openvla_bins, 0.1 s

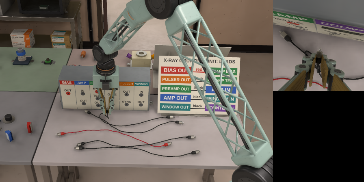R -147 92 1618, -3 78 62, 100 0 5, 13. Camera 1087, 2 -81 -58

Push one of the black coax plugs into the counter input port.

132 126 133 128 131 130 0
